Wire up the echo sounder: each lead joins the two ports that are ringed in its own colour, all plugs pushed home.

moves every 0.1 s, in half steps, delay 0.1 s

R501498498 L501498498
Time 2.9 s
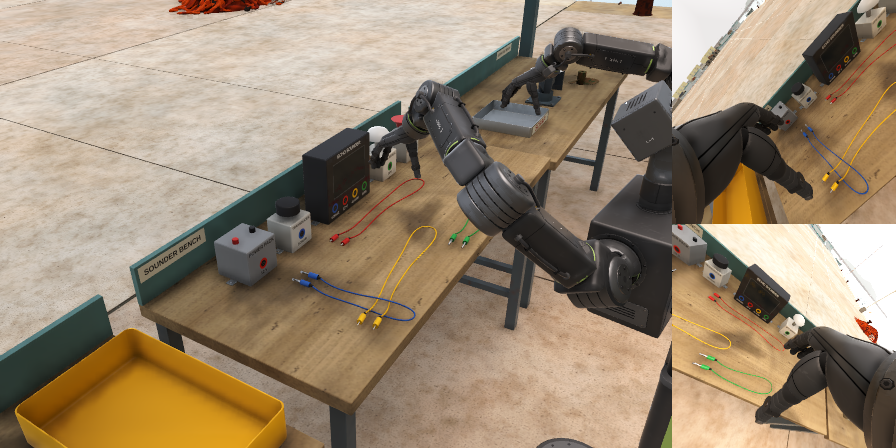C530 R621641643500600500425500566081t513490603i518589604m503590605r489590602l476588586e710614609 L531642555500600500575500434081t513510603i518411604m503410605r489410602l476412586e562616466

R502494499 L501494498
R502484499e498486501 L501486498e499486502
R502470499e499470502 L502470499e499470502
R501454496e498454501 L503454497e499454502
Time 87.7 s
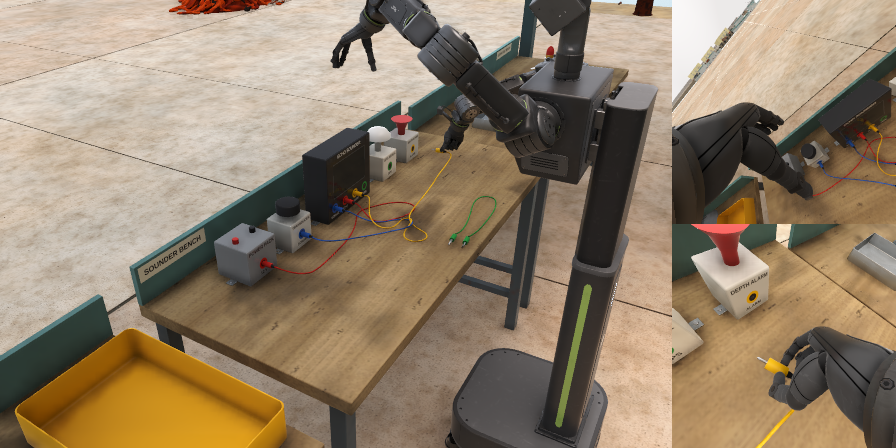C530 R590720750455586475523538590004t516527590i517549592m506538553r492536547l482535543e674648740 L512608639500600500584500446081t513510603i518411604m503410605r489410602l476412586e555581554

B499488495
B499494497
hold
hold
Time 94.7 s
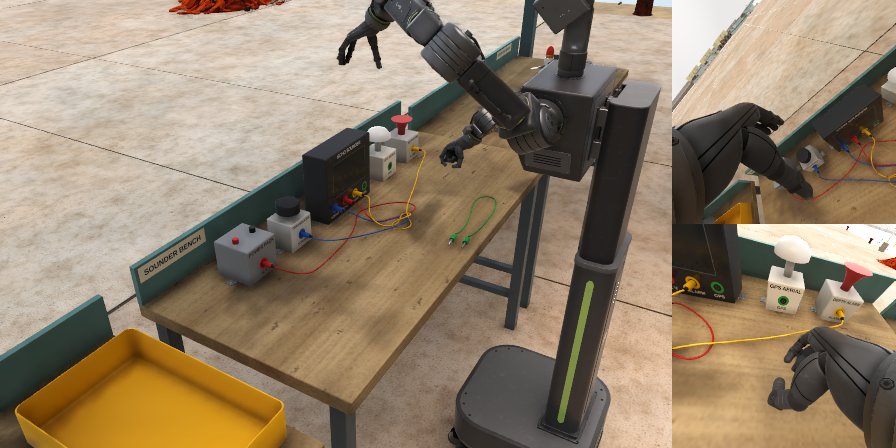C530 R590719711476591465437512576014t514520590i514558592m506536562r492534555l482532550e679652743 L515608644500600500584500445081t513510603i518411604m503410605r489410602l476412586e557581561

R509514334512436516500
R509516334508448515500e441564481
R509520336505460512500
R509524336
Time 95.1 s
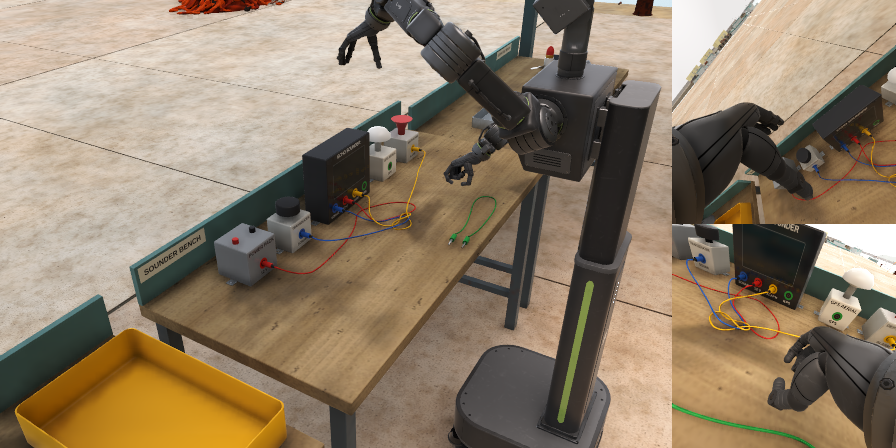C530 R591722683481591464414502550014t514520590i514558592m506536562r492534555l482532550e673661741 L515608644500600500584500445081t513510603i518411604m503410605r489410602l476412586e557581561

R510528338
R510528345e417604421
R511530357500498500500e426594413
R512530381e443576418
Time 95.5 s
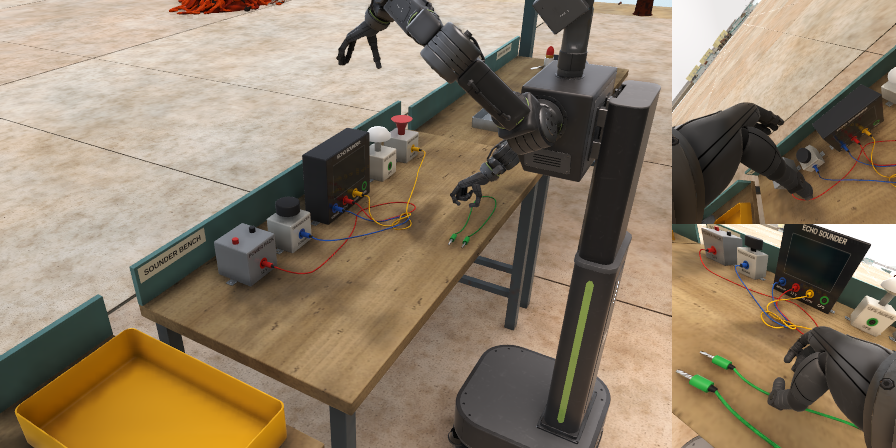C530 R593727656482591463410500544014t514520590i514558592m506536562r492534555l482532550e659678731 L515608644500600500584500445081t513510603i518411604m503410605r489410602l476412586e557581561

R511526405e462560430
R509516442e478536456
hold
hold
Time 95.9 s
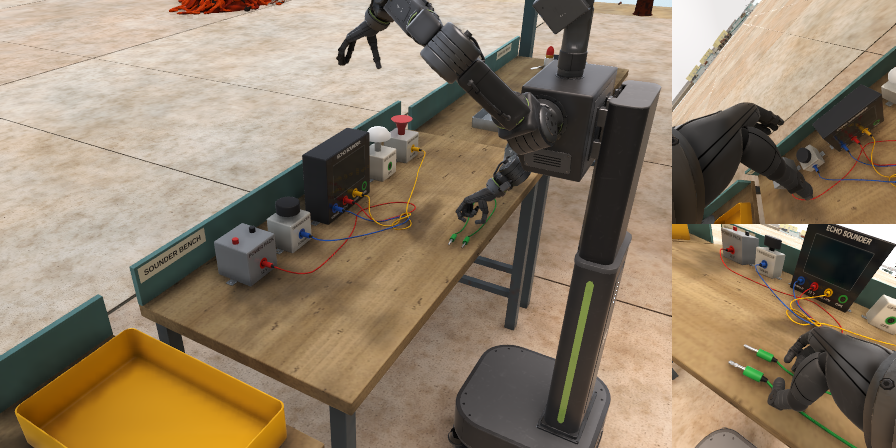C530 R594731641482591463410500544014t514520590i514558592m506536562r492534555l482532550e651689718 L515608644500600500584500445081t513510603i518411604m503410605r489410602l476412586e557581561

R502500499
hold
hold
R493520475500504500500
R486540454500506500500e493538446
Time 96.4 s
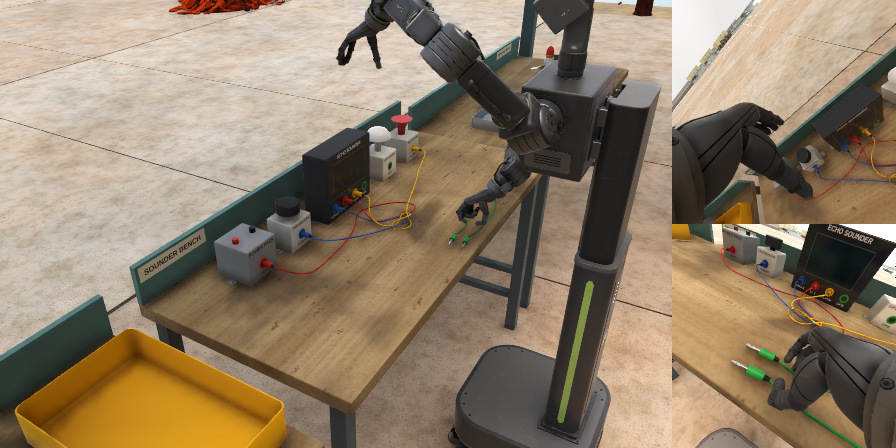C530 R594731641482591463410500544014t514520590i514558592m506536562r492534555l482532550e650690718 L515608644500600500584500445081t513510603i518411604m503410605r489410602l476412586e557581561

R486552454e509544442
R493548475
R493534496
R492520506
